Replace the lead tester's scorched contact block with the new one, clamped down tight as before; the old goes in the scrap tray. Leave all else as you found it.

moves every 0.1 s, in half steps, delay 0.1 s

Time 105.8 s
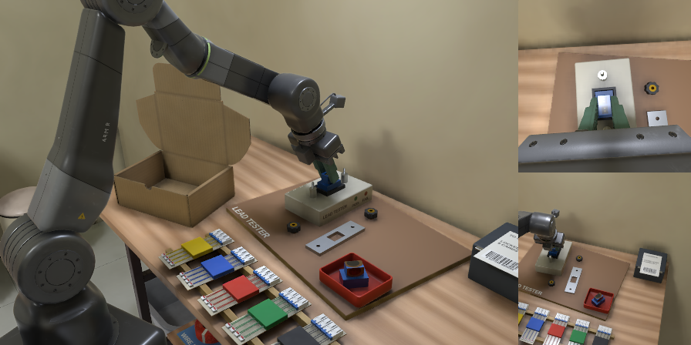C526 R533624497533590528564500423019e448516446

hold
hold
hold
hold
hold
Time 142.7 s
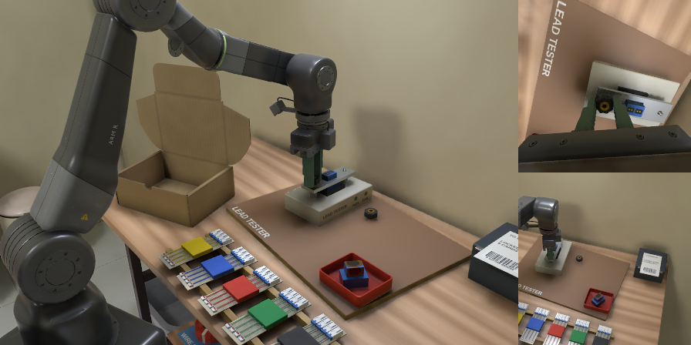C526 R523622488500600500552500585026e451519450

R498498499500612500500
R498498499500612500500
R498498499500610500500
R498498499500610500500
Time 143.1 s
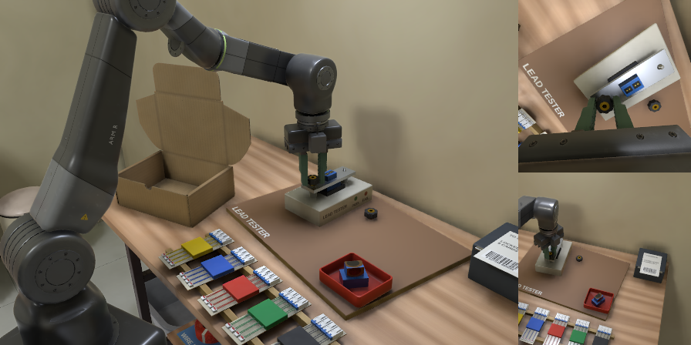C526 R523622488500600500600500508026e451519450

R498498499500612500500
R498498499500612500500
R498498499500612500500
R498498499500612500500
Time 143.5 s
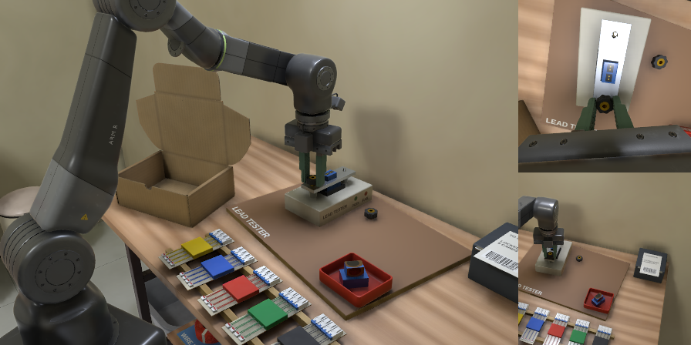C526 R523622488500600500573500431026e451519450

R498498499500612500500
R498498499500612500500
R498498499500610500500
R498498499500610500500
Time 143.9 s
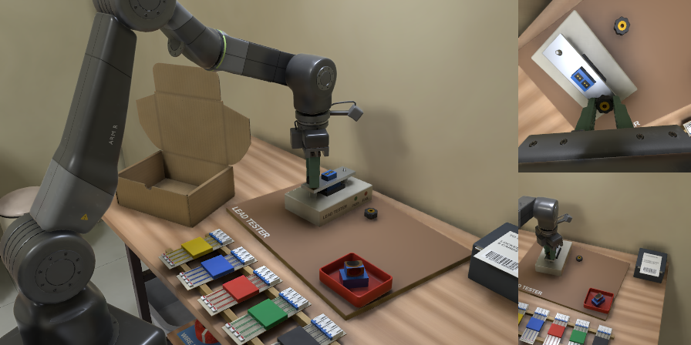C526 R523622488500600500508500400026e451519450

R498498499500612500500
R498498499500612500500
R498498499500612500500
R498498499500612500500
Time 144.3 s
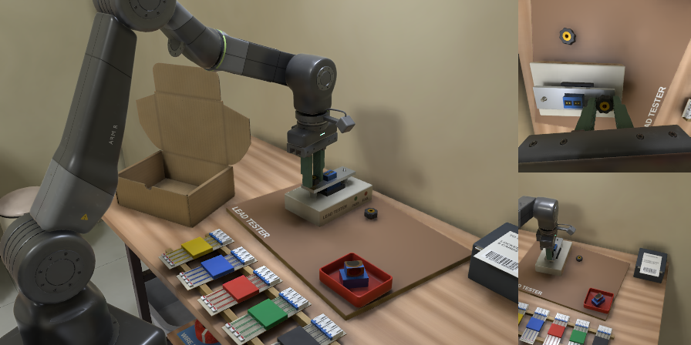C526 R523622488500600500424500435026e451519450

R498498499500612500500
R498498499500610500500
R498498499500606500510
R498498499500588500507
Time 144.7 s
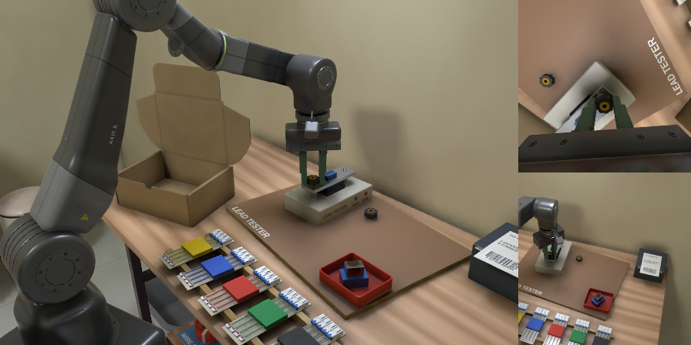C526 R523622488500600500401500512026e451519450

R496498498500562500500
R496498498500532500500
R498498499
hold
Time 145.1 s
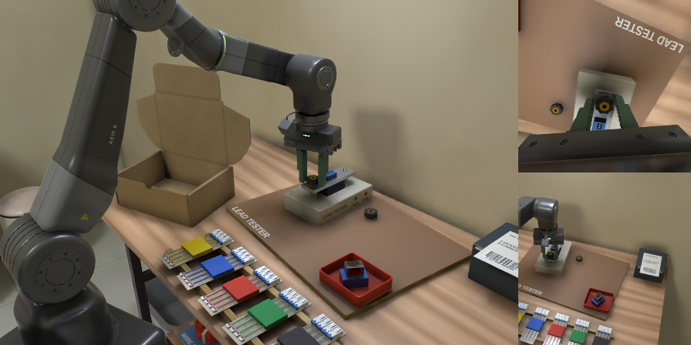C526 R523622488500600500418500557033e451519450

R498500499500500500500
hold
hold
hold
R498498499500454500500
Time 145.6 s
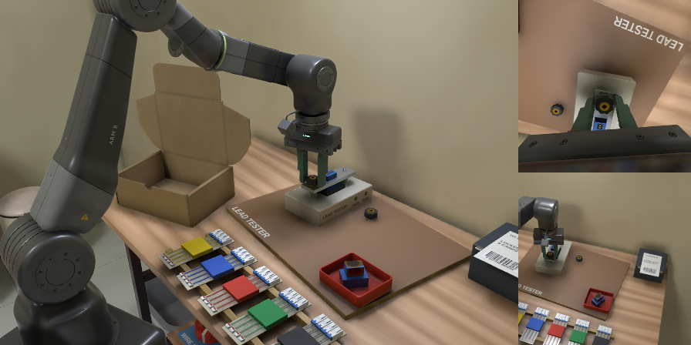C526 R523622488500600500418500557033e451519450

R498498499500408500500
R498498499500392500500
R498498499500390500500
R498498499500390500500
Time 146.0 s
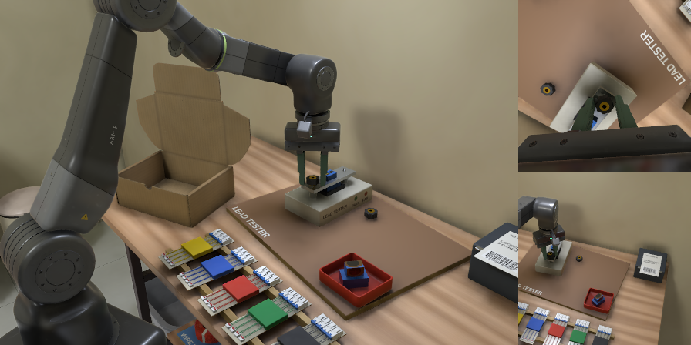C526 R523622488500600500400500507033e451519450

R498498499502390501500
R498498499502390501500
R498498499500390500500
R498498499500390500500
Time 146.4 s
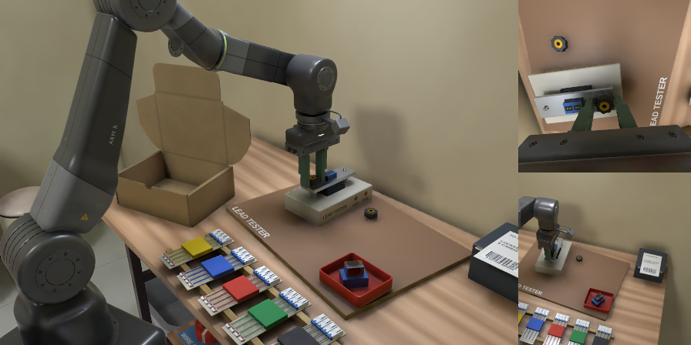C526 R523622488500600500420500439033e451519450

R498498499500390500500
R498498499500392500500
R498498499500392500500
R498500499500390500500
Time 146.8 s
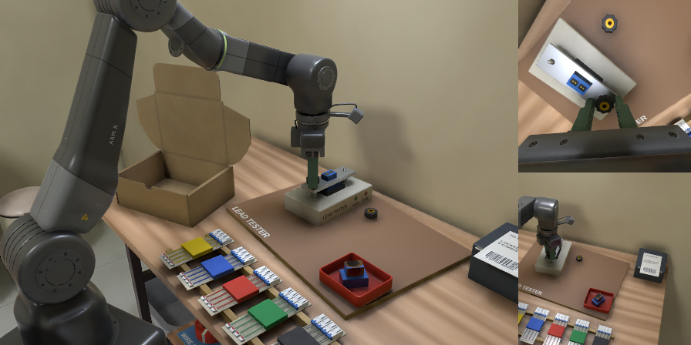C526 R523622488500600500490500400033e451519450

R498500499500390500500
R496498498500390500500
R498498499502390501500
R498498499502390501500
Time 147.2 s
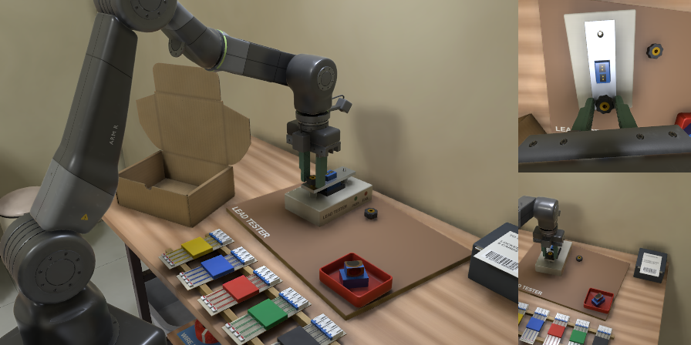C526 R523622488500600500574500432033e451519450

R498498499500390500500
R498498499501390498500
R498498499501396498485
R499498497500430500500
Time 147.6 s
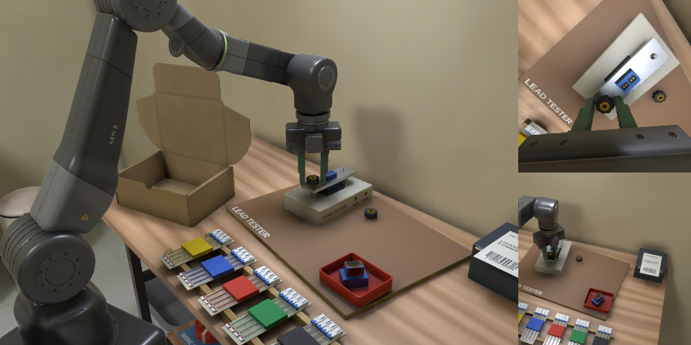C526 R523622488500600500600500508033e452519450

R498498499500466500500
R498500499500488500500
hold
hold
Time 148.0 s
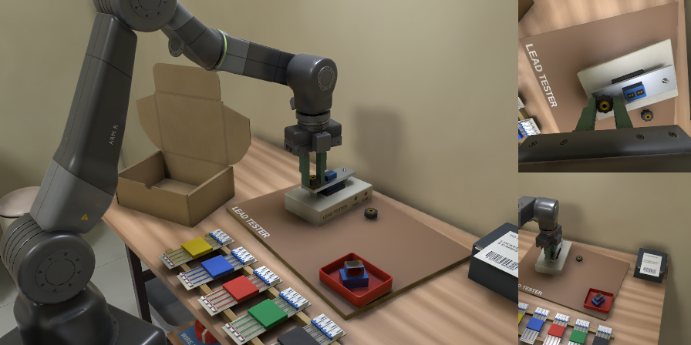C526 R523622488500600500591500542025e452519450

R498500499500506500500
R498500499500540500490
R498500499500578500500
R498500499500596500500
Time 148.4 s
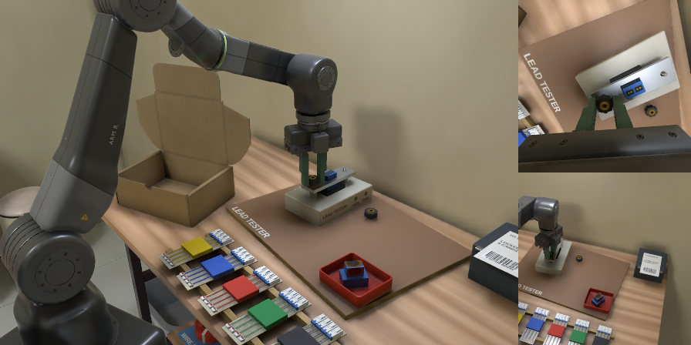C526 R523622488500600500597500522025e452519450

R498500499500598500500
R498500499500598500500
R498500499498598499500
R498500499498598499500
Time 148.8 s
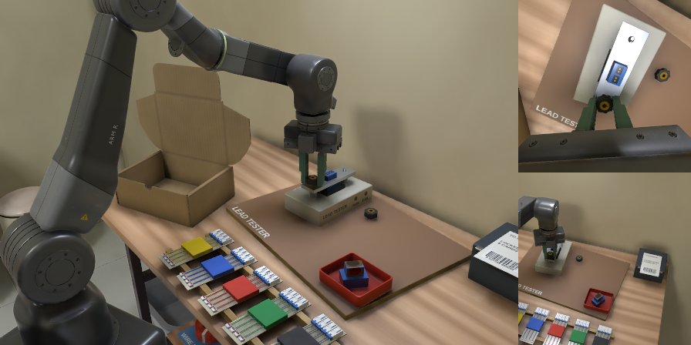C526 R523622488500600500587500451025e452519450

R498500499498598499500
R498500499498598499500
R498500499498598499500
R498500499497598501500
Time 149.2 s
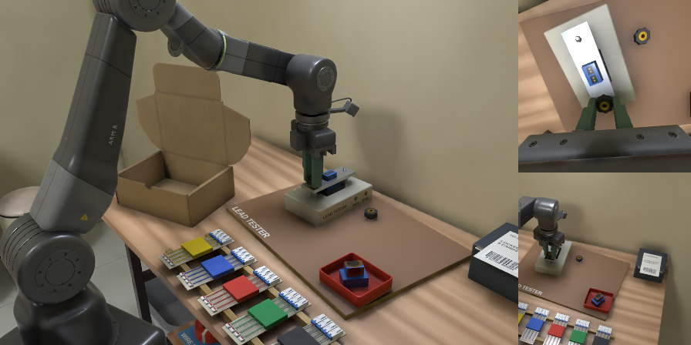C526 R523622488500600501532501405025e451519450

R498500499497598501500
R498500499499598502500
R498500499499598502500
R499500497497598501500
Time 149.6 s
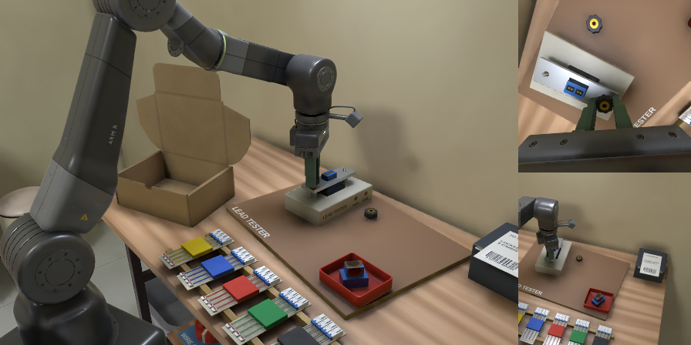C526 R523622488500600501460501408025e451519450

R499500497499592502500
R499500497499564502500
R499500497499532502500
R498500499499512502500
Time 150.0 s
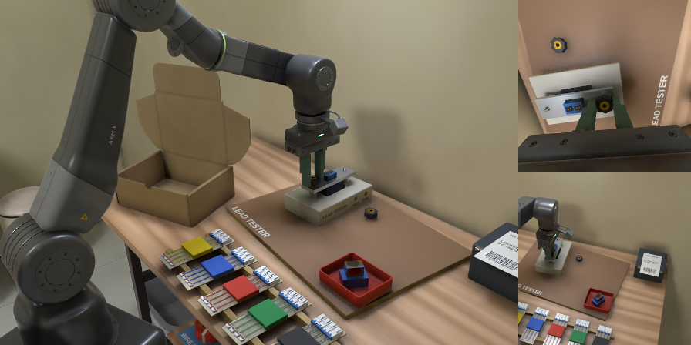C526 R523622488501600501419501442025e451519450

hold
hold
R499500497499516502500
R499500497499534502500
